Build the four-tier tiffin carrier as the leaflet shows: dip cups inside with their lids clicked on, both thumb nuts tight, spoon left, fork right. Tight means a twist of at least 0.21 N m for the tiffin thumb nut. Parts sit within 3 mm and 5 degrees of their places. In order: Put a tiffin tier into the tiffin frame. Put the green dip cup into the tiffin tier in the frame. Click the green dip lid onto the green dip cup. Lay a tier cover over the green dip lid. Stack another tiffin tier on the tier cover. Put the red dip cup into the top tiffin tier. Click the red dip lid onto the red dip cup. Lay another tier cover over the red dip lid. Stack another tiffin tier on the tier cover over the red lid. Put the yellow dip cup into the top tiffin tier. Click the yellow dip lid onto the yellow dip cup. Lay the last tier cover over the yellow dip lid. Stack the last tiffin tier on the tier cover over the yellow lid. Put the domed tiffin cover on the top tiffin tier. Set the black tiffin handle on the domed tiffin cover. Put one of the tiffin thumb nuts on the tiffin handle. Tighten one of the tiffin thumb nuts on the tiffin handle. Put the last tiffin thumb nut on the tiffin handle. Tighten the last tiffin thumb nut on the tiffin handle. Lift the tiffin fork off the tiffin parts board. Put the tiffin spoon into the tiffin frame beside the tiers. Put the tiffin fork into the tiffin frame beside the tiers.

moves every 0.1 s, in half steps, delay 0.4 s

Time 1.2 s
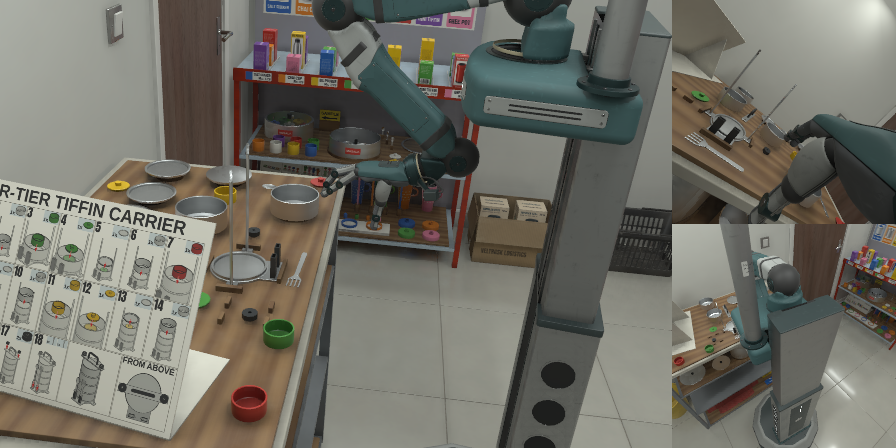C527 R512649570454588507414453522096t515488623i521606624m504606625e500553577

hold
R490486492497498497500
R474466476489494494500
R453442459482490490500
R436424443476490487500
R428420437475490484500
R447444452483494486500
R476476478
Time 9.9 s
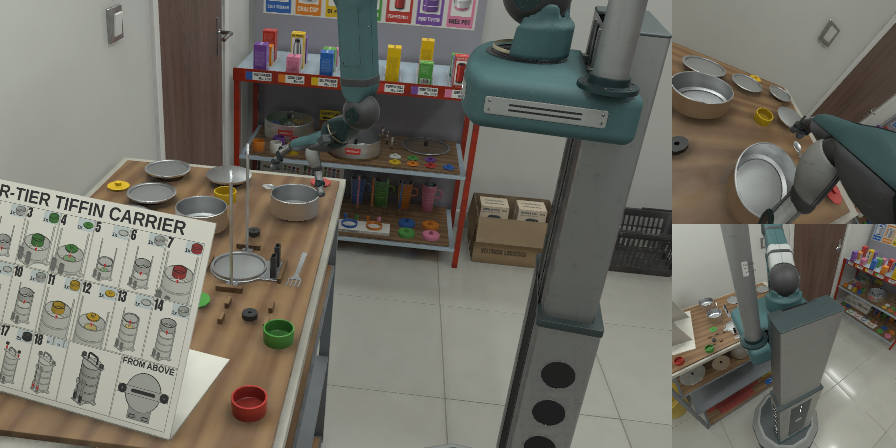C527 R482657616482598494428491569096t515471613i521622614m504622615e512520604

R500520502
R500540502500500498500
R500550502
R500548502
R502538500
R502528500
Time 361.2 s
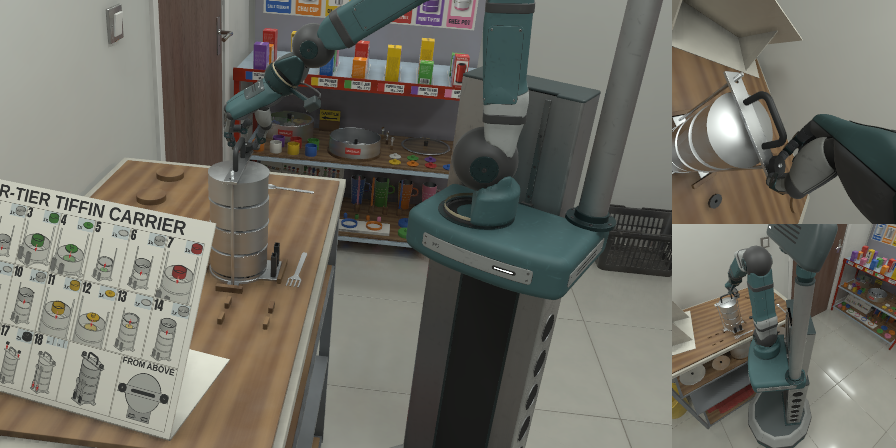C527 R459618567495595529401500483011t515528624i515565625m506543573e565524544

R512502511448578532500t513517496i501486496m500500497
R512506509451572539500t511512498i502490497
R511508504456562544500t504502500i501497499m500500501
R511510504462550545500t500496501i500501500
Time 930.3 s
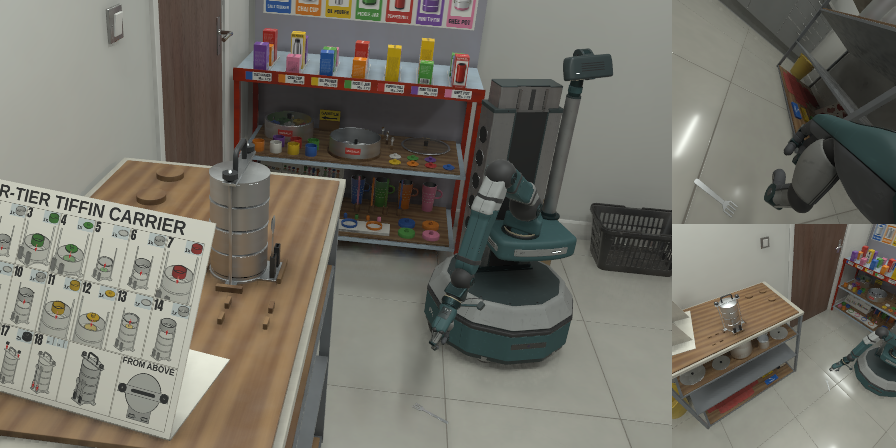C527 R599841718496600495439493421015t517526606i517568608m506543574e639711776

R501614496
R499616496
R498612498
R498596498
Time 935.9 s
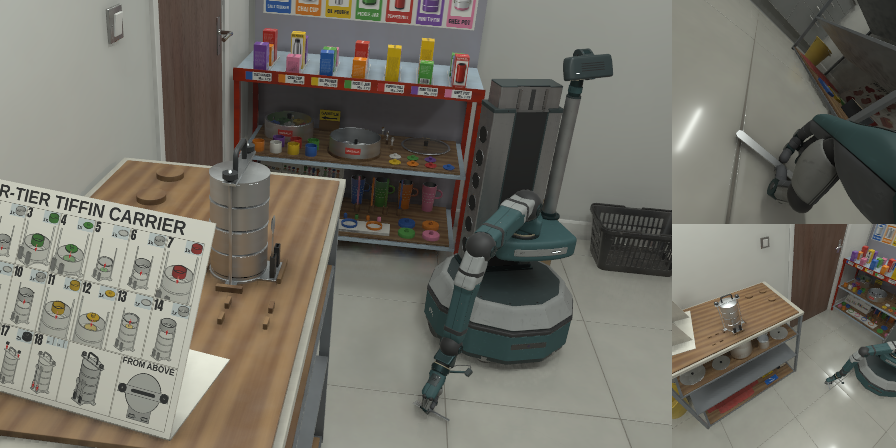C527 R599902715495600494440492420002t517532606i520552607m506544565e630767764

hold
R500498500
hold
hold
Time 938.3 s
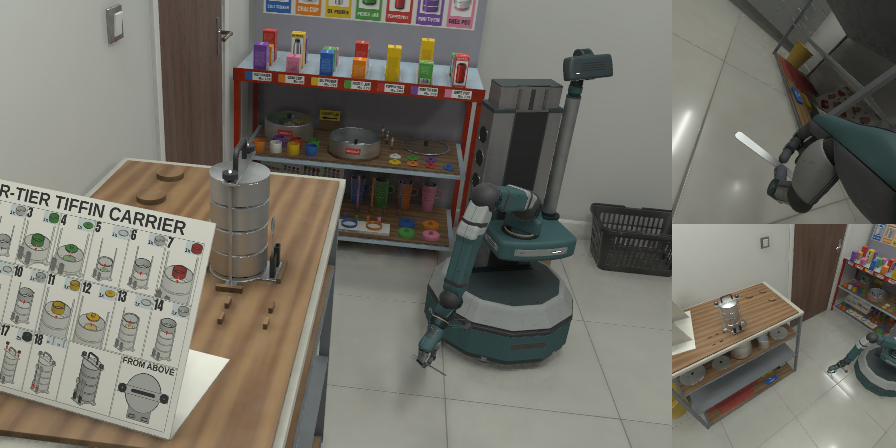C527 R591859722495600494434492425002t517531606i520552607m506544565e630726773

R479414520500506498500
R479412520500506500500
R477414520500506500500
R477414520502506500500
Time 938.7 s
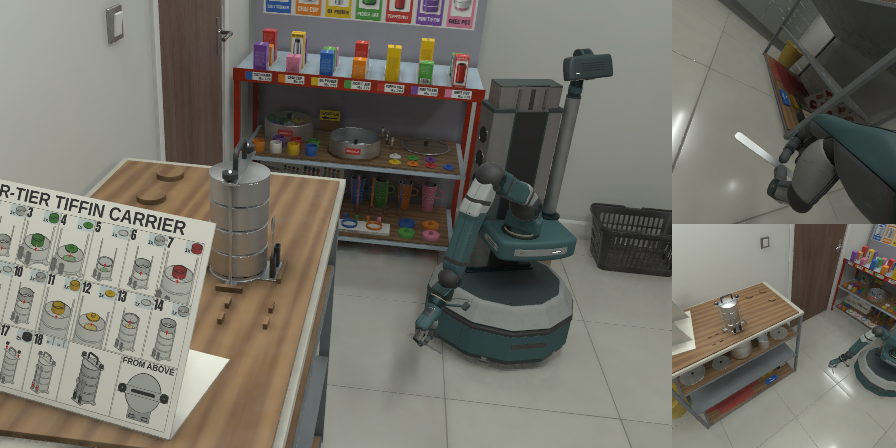C527 R587840727495600494431492428002t517531606i520552607m506544565e633711781

R479414522502506500500
R479412522500506500500
R479414520500506500500
R480424518
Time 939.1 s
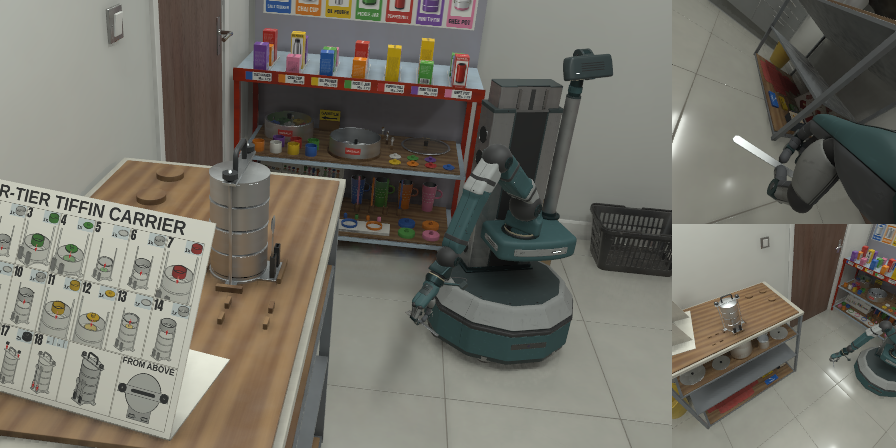C527 R582820731495600494427492432002t517531606i520552607m506544565e640696792

R483438515502504500500
R490462510
hold
hold
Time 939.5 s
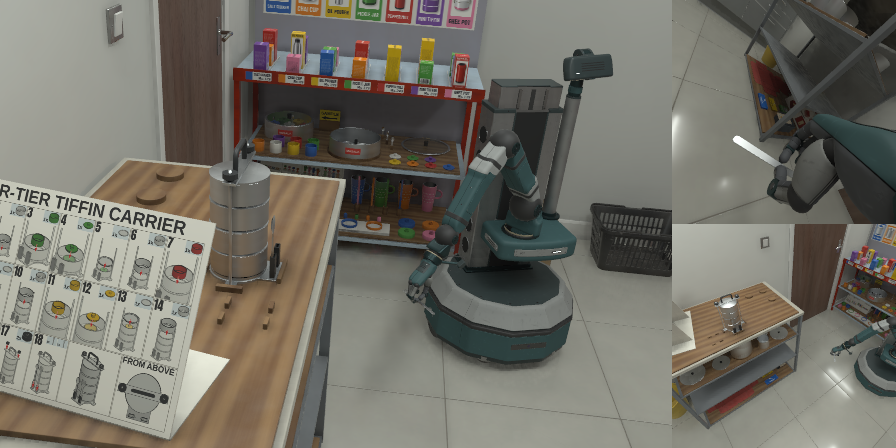C527 R578805735494600494425492434002t517531606i520552607m506544565e645689799

hold
hold
hold
hold
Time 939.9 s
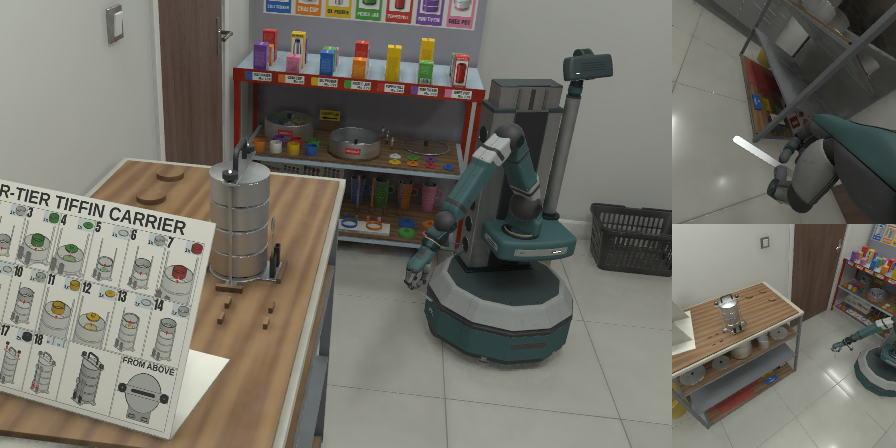C527 R576796737494600495424492435002t517531606i520552607m506544565e648686803

R500498500
R500494500
R500486500e500488500
R500480500e498478500
R500474498e498472498
R500468500e498468500
R500460500e500460500
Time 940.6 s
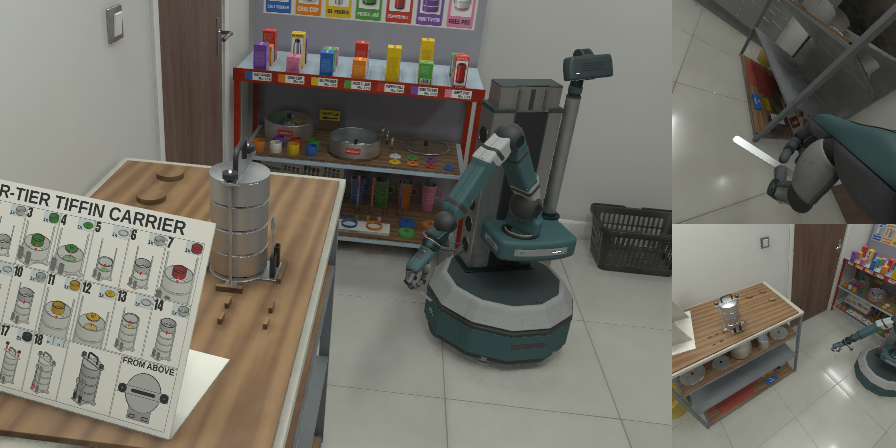C527 R576795737494600495424493435002t517531606i520552607m506544565e648685803

R500454500e500456500
R500450500e502454502
R500446500e505452503
R500450500e503454503
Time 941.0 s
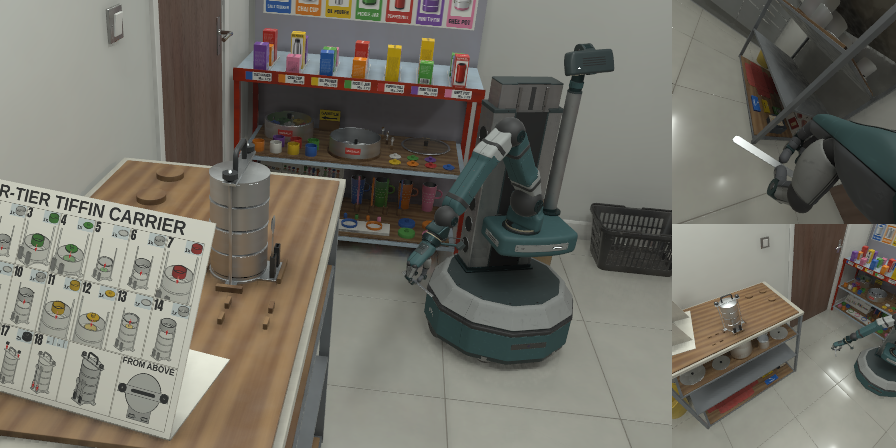C527 R576789737494600495424493435002t517531606i520552607m506544565e648678803

R500456500e500456500
R500456500e500456500
R500454500e500456500
R500454500e500456500
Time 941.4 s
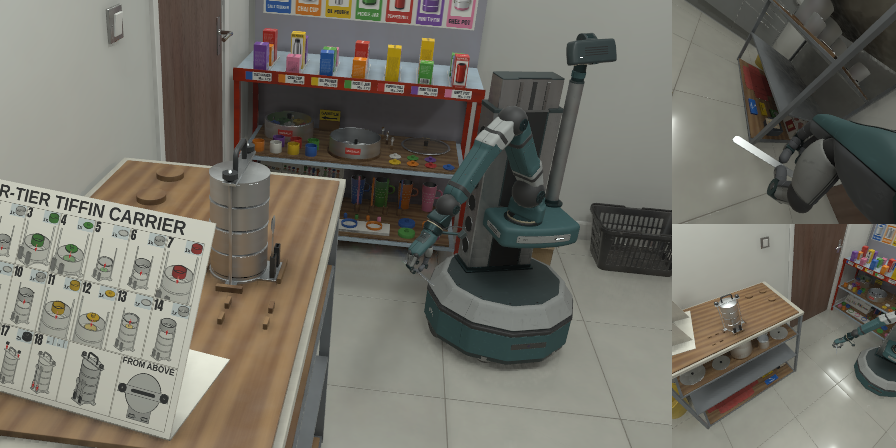C527 R576779737494600495424493435002t517531606i520552607m506544565e649669804

R500456500e500456500
R500458500e498458500
R500458500e500458500
R500458500e500458500
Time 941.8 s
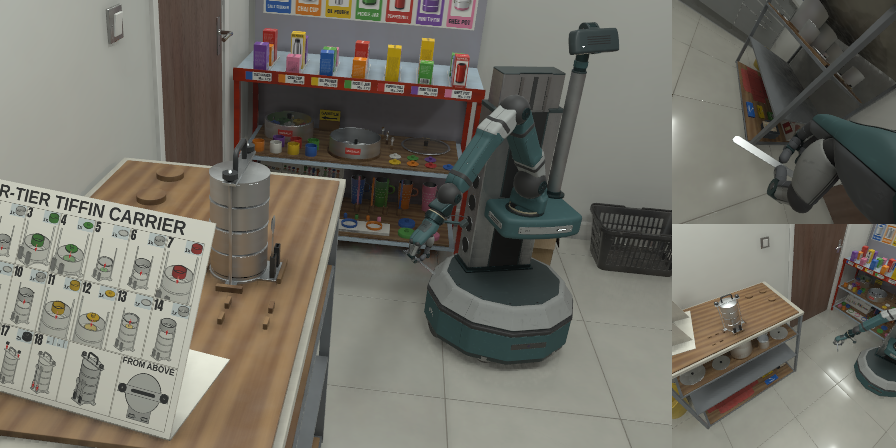C527 R576770737494600495424493435002t517531606i520552607m506544565e649662804

R500458500e500458500
R500458498e500458500
R500458498e500458500
R500458500e500458500
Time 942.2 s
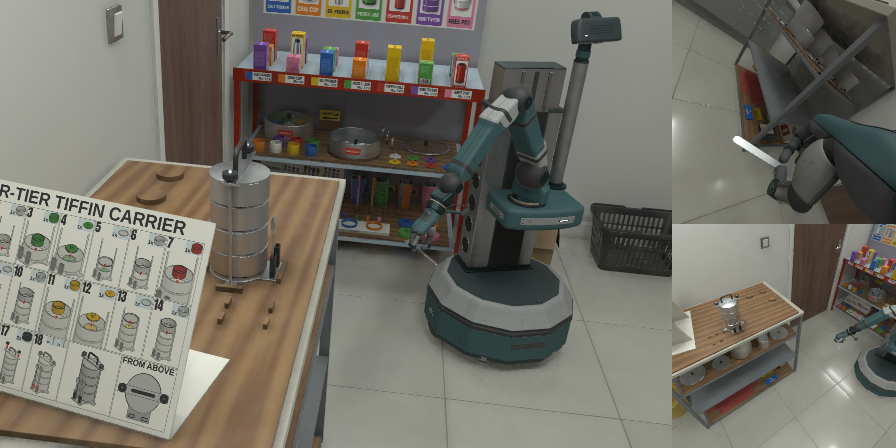C527 R576761737494600495424493435002t517531606i520552607m506544565e649653804

R500460500e500458500
R500460500e500458500
R502458500e500458500
R500458500e500456500
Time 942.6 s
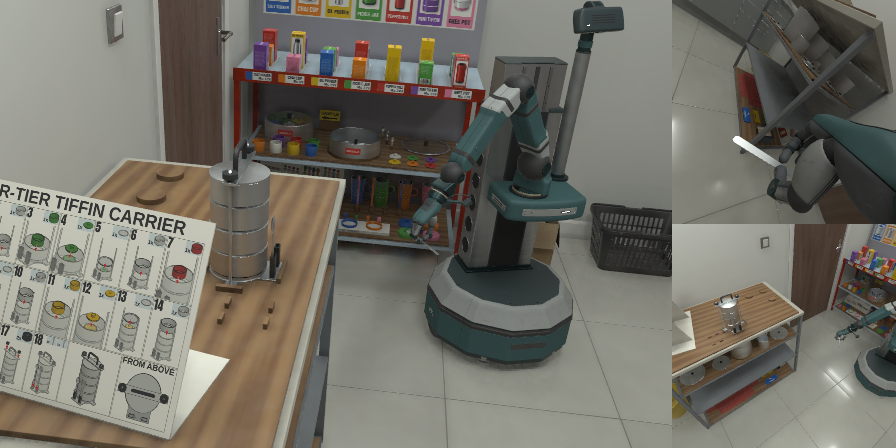C527 R576753737494600495424493435002t517531606i520552607m506544565e649644804

R500454500e500456500
R500456500e500456500
R500456500e500456500
R500456500t501502499i500497499m500500499e500456500
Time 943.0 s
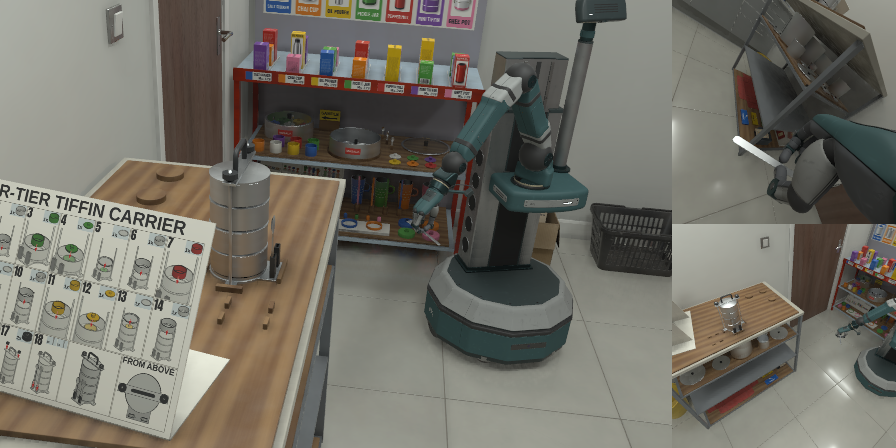C527 R576743737494600495424493435002t517531606i520552607m506544565e649633804

R500456500e500456500
R500456500e500456500
R500456500e500456500
R500454500e500456500
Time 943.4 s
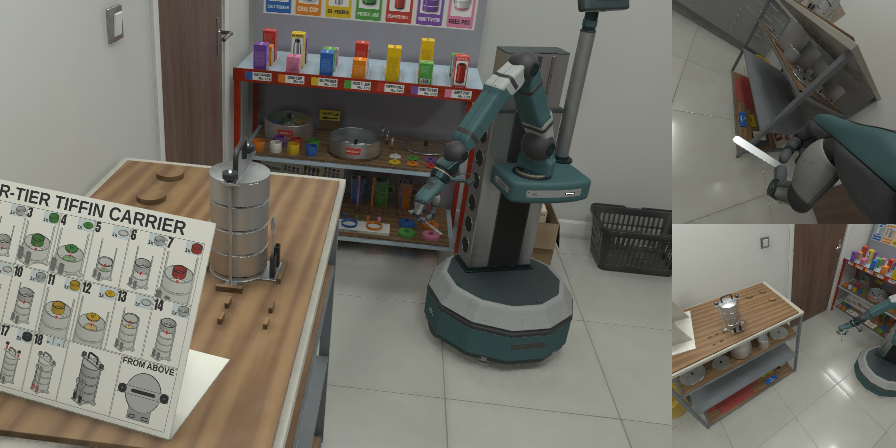C527 R576734737494600495424493435002t517531606i520552607m506544565e649624804

R500454500e500456500
R500456500e500456500
R500458500e500458500
R502460500e500458500
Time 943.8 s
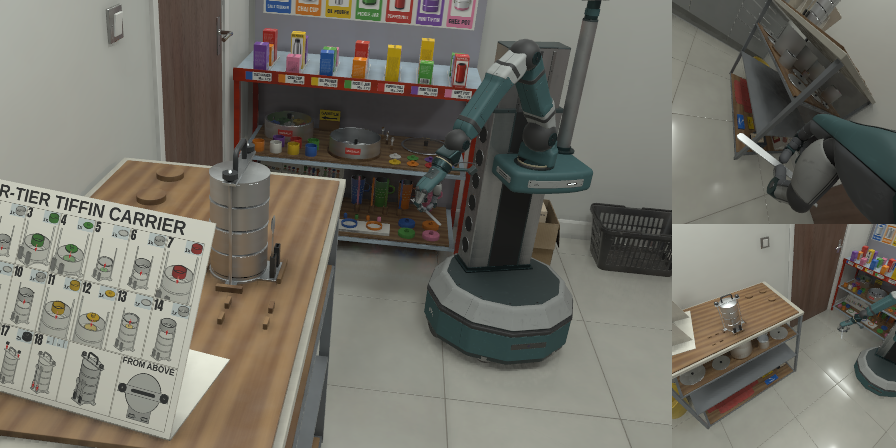C527 R576725737494600495424493435001t518532606i519552608m507544564e649615804

R500460500e500458500
R500458500e500458500
R500456500e500458500
R500458500e500456500
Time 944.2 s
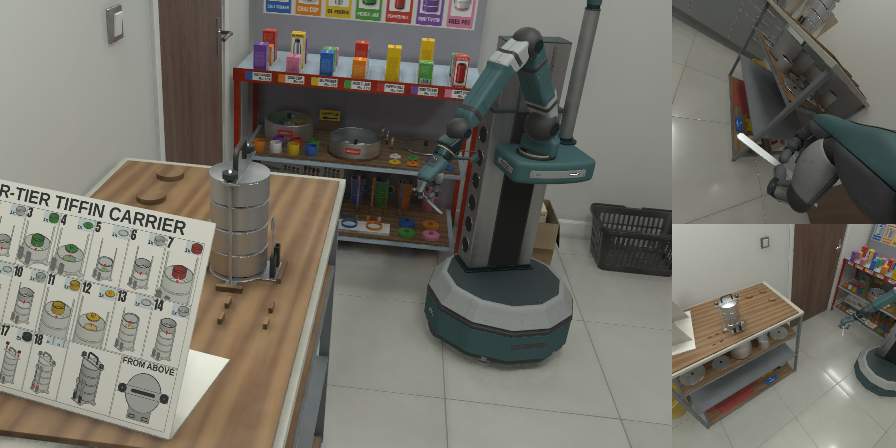C527 R576717737494600495424493435001t518532606i519552608m507544564e649608804

R500458500e500456500
R500458500e498456500
R500462500e497458497
R500470500e495462495
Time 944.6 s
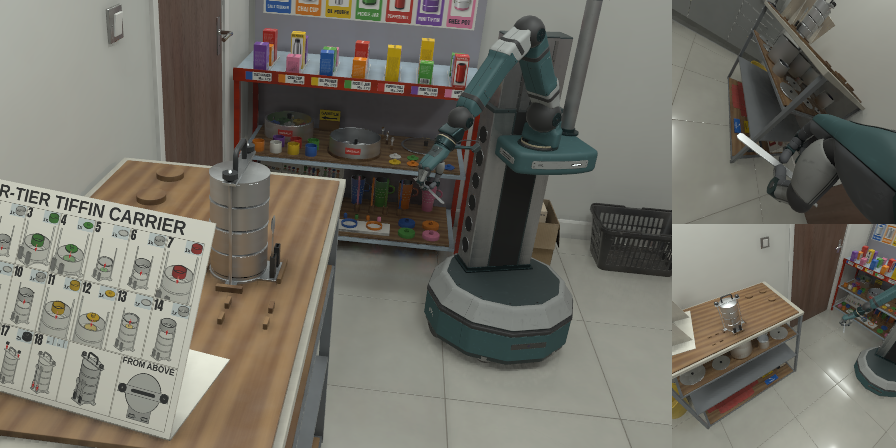C527 R576707737494600495424493435001t518532606i519552608m507544564e649597804

R500476498e497472497
R502482500e500482500
R502490500e502492500
hold
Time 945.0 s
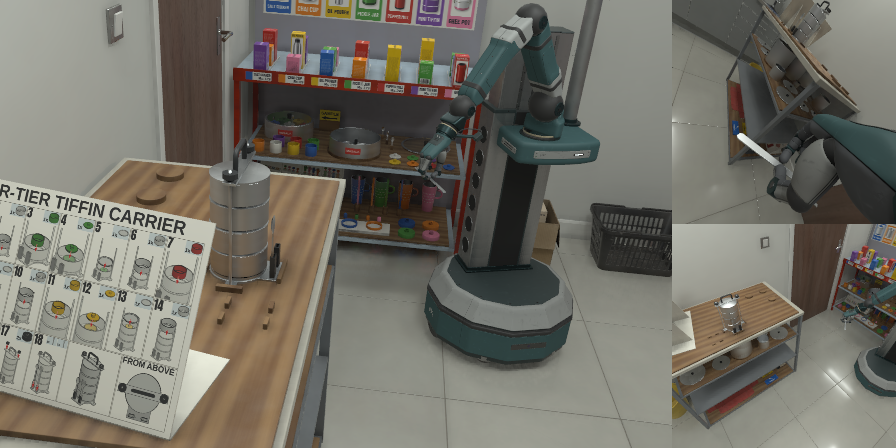C527 R576700737494600495424493435001t518532606i519552608m507544564e648590803

hold
hold
R500492500
R500484500e500484500
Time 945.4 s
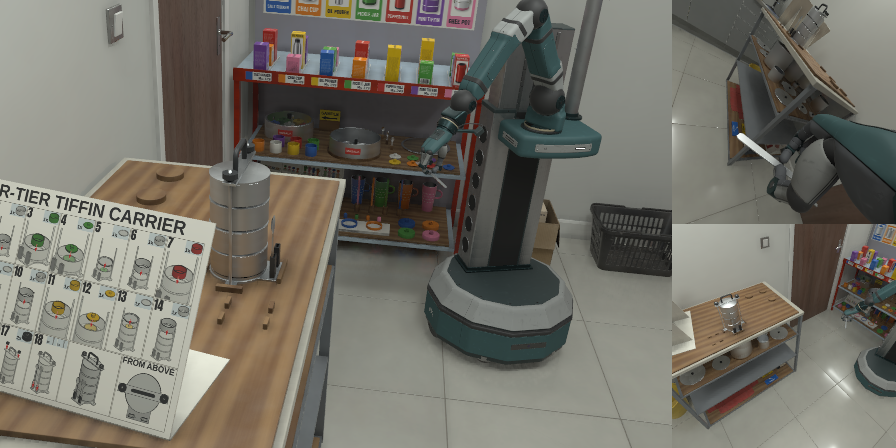C527 R576696737494600495424493435001t518532606i519552608m507544564e648586803

R500472500t499501498i501496497e498472500
R500462500e498460498
R500454500e502456500
R500444500e505452503
R500446500e505454503
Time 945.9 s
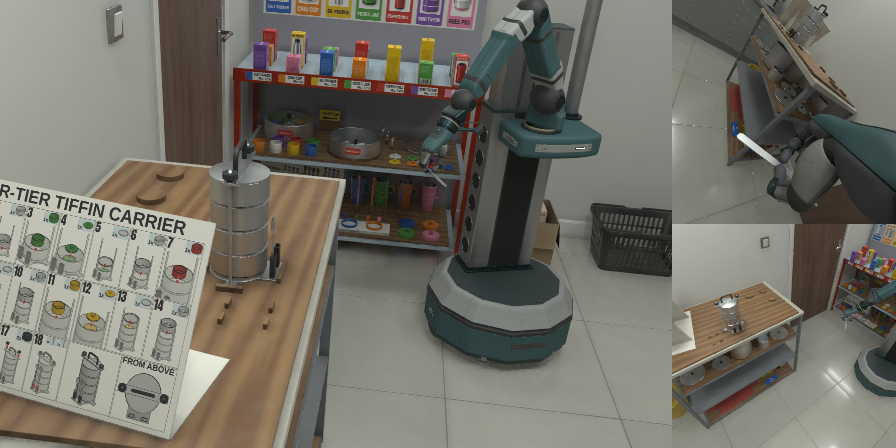C527 R576695737494600495424493435001t518532606i519552608m507544564e648585803

R500452500e502456502
R500460500e498458500
R500458500e498458500
R500456500e500458500
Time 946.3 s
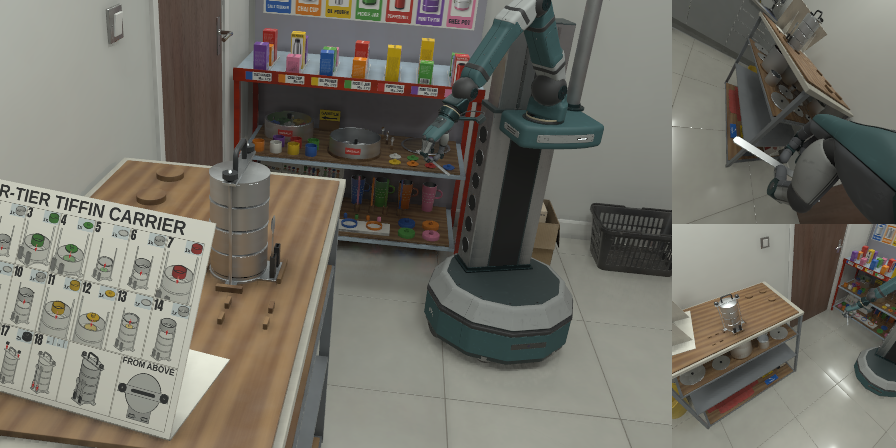C527 R576686737494600495424493435002t518532606i519552608m507544564e648576803

R500458500e500458500
R500458500e500458500
R500458500e500458500
R500456500e500458500
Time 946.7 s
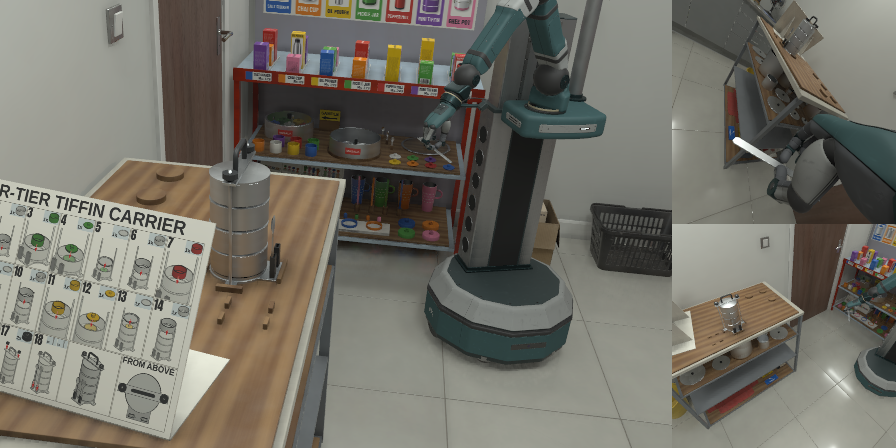C527 R576676737494600495424493435002t518532606i519552608m507544564e649567804

R500456500e500458500
R500458500e500458500
R500458500e500458500
R500458500e500458500
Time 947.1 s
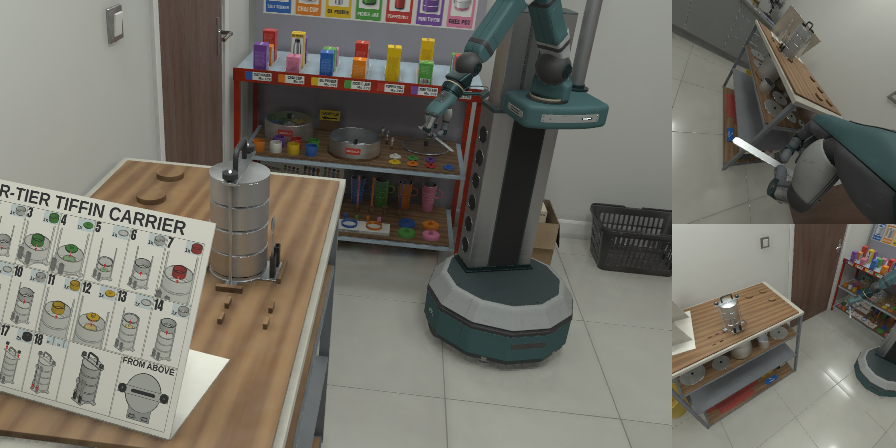C527 R576666737494600495424493435002t518532606i519552608m507544564e649556804

R500458500e500458500
R500460500e500458500
R502460500e500458500
R502464498e498460498
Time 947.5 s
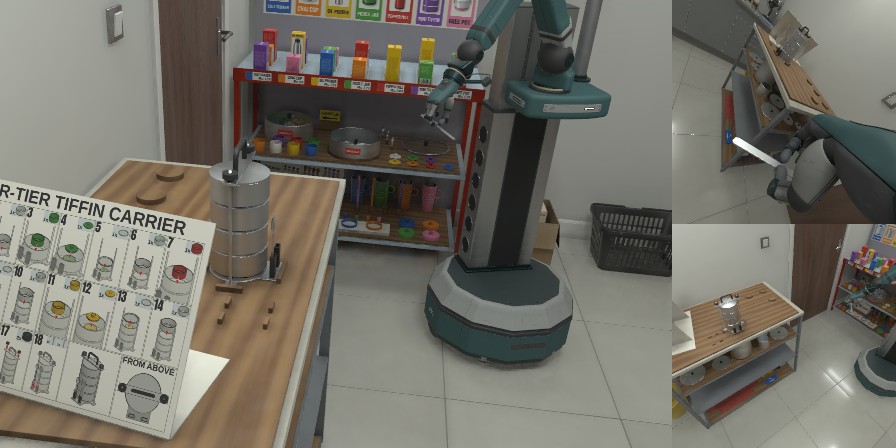C527 R576657737494600495424493435002t518532606i519552608m507544564e649548804

R500472498e493464494
R500484500e495476495
hold
hold
